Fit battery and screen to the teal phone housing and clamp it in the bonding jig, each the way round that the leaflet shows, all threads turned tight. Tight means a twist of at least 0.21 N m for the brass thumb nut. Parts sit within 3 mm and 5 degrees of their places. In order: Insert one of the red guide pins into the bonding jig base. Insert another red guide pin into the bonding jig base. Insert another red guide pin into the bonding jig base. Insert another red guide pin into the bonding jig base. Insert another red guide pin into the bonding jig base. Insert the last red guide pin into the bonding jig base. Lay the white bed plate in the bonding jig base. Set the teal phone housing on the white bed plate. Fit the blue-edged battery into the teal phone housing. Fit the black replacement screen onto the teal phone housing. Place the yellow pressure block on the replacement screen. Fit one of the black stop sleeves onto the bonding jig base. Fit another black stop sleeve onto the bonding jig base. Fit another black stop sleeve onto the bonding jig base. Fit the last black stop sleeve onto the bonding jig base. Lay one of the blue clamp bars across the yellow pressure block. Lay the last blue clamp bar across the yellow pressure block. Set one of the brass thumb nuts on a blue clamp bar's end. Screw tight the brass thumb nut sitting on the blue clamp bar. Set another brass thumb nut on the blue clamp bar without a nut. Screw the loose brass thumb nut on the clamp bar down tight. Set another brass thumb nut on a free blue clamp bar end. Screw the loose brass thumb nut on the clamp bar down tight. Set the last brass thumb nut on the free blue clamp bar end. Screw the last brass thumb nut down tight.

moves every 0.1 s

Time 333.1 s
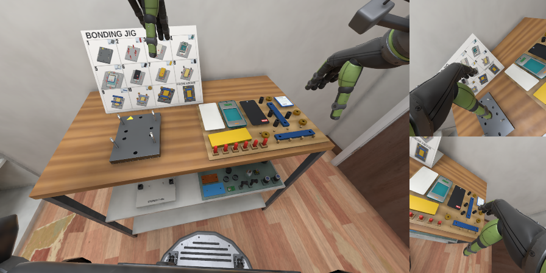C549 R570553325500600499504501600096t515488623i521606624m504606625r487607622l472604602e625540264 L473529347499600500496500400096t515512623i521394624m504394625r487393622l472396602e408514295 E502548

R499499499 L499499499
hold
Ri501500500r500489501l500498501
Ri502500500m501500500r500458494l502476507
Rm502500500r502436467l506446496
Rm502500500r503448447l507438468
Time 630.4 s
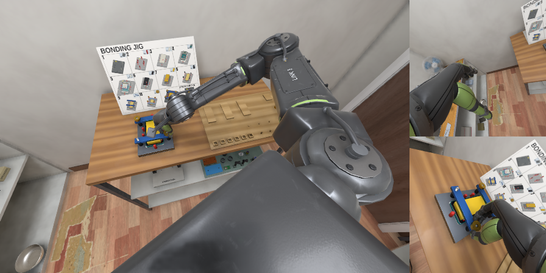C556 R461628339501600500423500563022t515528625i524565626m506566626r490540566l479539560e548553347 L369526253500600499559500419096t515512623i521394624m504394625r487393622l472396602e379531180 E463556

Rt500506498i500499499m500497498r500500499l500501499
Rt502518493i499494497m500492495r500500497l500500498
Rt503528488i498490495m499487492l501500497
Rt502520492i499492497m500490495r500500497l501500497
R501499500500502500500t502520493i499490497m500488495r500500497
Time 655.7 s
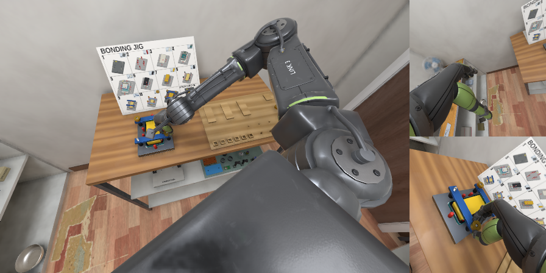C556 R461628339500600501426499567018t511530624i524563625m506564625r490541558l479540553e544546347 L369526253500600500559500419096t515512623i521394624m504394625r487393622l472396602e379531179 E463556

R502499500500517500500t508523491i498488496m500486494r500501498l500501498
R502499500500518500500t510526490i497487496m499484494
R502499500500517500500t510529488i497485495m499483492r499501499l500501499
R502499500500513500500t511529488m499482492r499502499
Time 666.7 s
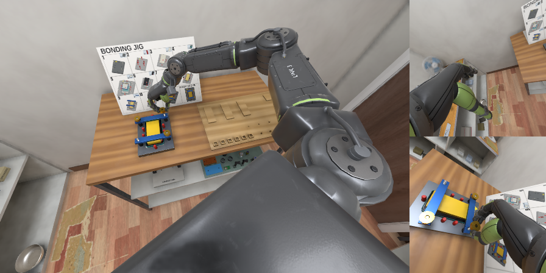C557 R454622366501600501400501501020t515529624i523564625m507564625r490542556l478542551e545550347 L369526253500600500559500419096t515512623i521394624m504394625r487393622l472396602e380531179 E463556

hold
Rt500514496i500494498r500501500
hold
R501499499
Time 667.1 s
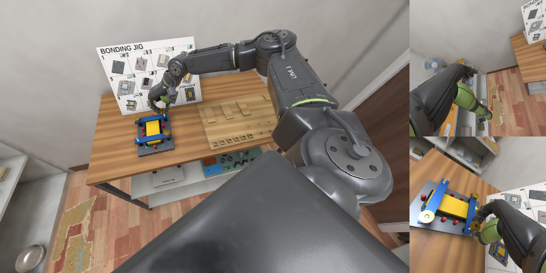C557 R453623366501600500400501501020t515529624i524563625m507564625r490543556l478542551e545551347 L369526253500600500559500419096t515512623i521394624m504394625r487393622l472396602e379531179 E463556

R501500499
R502502499
R503504499
R502503499
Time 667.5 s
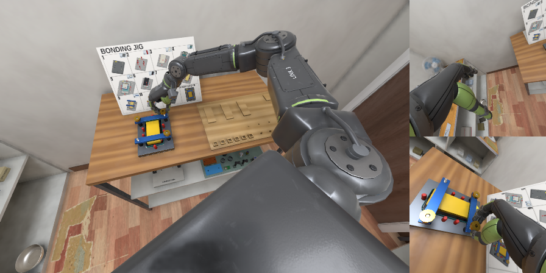C557 R454624366501600500400501501020t515529624i524563625m507564625r490543556l478542551e545552347 L369526253500600500559500419096t515512623i521394624m504394625r487393622l472396602e379531179 E463556

R501502499
R501501499
R501501500
R501502500
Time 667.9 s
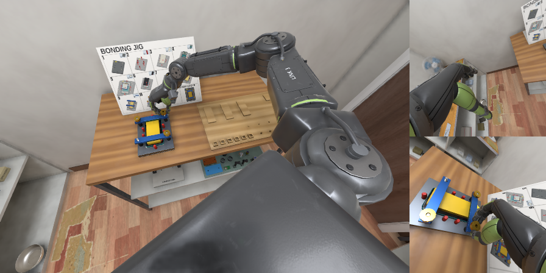C557 R454626366501600500400501501020t514529624i524563625m507564625r490543556l478542551e545553347 L369526253500600500559500419096t515512623i521394624m504394625r487393622l472396602e379531179 E463556

R501502499
R501501499
R501501500
R500501500
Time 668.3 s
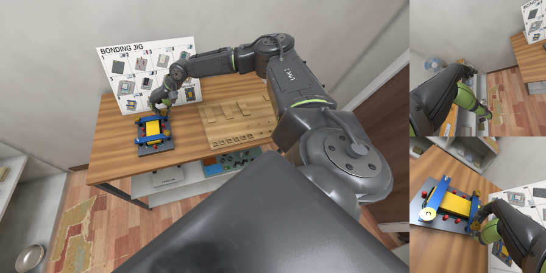C557 R454627366501600500400501501020t514528624i524563625m507564625r490543556l478542551e545553347 L369526253500600499559500419096t515512623i521394624m504394625r487393622l472396602e379531179 E463556

R500501499
R501499499
hold
Rt502515496i499496499
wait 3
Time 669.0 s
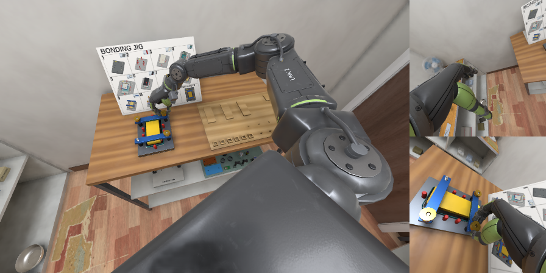C557 R454627366501600501400501501020t514528624i524563625m507564625r490543556l478542551e545553347 L369526253500600499559500419096t515512623i521394624m504394625r487393622l472396602e379531179 E463556

R500499500500511500500e497488501
R500499500500521500500
R501499499501525500500e497483500
R501499499500526500500e500497500
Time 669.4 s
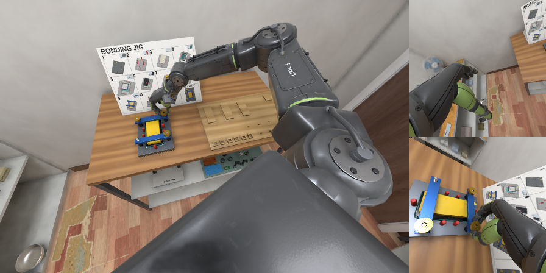C556 R454627366501600501403501525020t514528624i524563625m507564625r490543556l478542551e544548347 L369526253499600500559500419096t515512623i521394624m504394625r487393622l472396602e379531179 E463556

R501500499500529500500e502513501
R501500499500533501500t504515496m499492497e502525500 Le500500500
R501499500500537501500e497531499
R501499500500543501500
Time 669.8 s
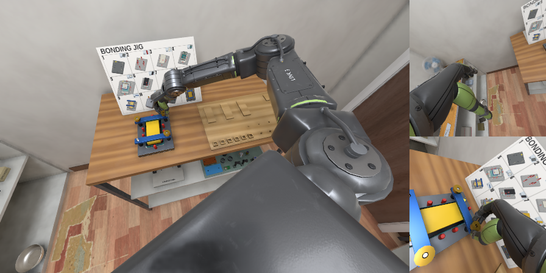C557 R454627366501600501421500561020t514529624i524563625m506564625r490543556l478542551e545556347 L369526253500600499559500419096t515512623i521394624m504394625r487393622l472396602e379531179 E463556

R500499500500548501500
R500499500500536500500
hold
hold
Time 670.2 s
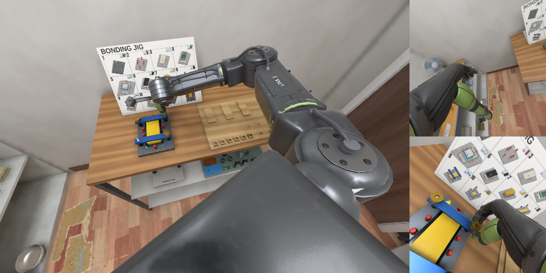C556 R454627366500600501464499593020t515529624i524563625m506564625r490543556l478542551e537560347 L369527253500600500559500419096t515512623i521394624m504394625r487393622l472396602e379531179 E463556

R501499500500501500500
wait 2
Rt502512497i499496499m500493498
Rt501505499i500498500m500497499
Rt500499500i500501500m500501500
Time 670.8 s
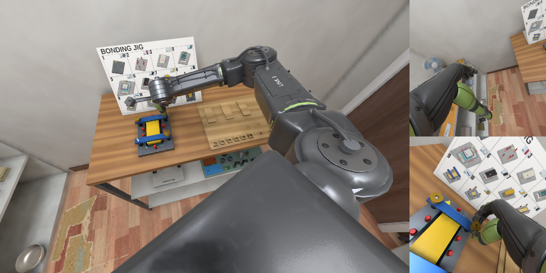C556 R454627366500600501465499594021t515528624i524563625m506564625r490543556l478542551e537560346 L369526253500600500559500419096t515512623i521394624m504394625r487393622l472396602e379531179 E463556

Rt500497500i500503500m500503500
Rt500496500i500505500m500505500
Rt501492500i500509500m500510500r500499502l501498502
Ri500508500m500508500r500498506l501497503
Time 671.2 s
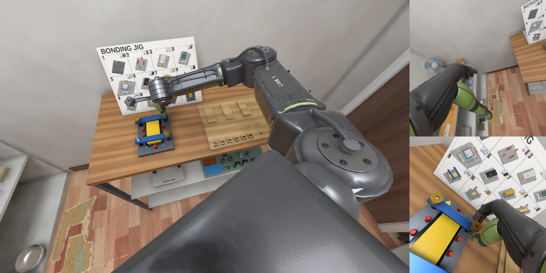C557 R453627366500600501465499594034t515522625i524570625m506572625r490542557l478541552e537560346 L369526253500600499559500419096t515512623i521394624m504394625r487393622l472396602e379531179 E463556

Rt500496500r500499505l500498505
Rr500499503
Rr500500502l500500503
R501499499r500500502
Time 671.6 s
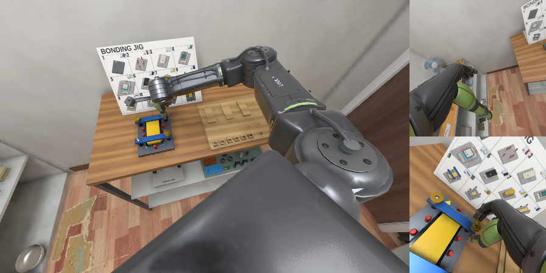C556 R454627366501600501465499594040t515519625i524574625m506575625r490541562l478539556e537560346 L369526253500600500559500419096t515512623i521394624m504394625r487393622l472396602e379531179 E463556

R495500489r500500502l501500502
R488500478r500500502
R499500484r500500502l500500502
R517500498
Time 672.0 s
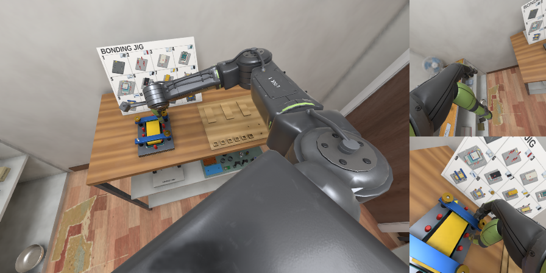C557 R451627361500600501465499594042t515519625i524574625m506579626r490541564l479539558e534561346 L369527253500600499559500419096t515512623i521394624m504394625r487393622l472396602e380531179 E463556

R530500509m500495499r500500502l500500501
R534501513m499490498r500499501e528495501
R518501520499501499500i498496500m500490498
R493500528i497492500m500498500
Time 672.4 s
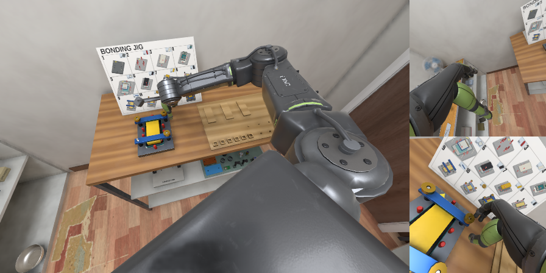C557 R459627368501600500465500594039t515519625i524575625m506572625r490540566l479539559e543560346 L369526253499600500559500419096t515512623i521394624m504394625r487393622l472396602e379531179 E463556

R470498518i499498500m500501500
R460499496
R473499475i501501500m500502500e473500498
R495498465t510509500
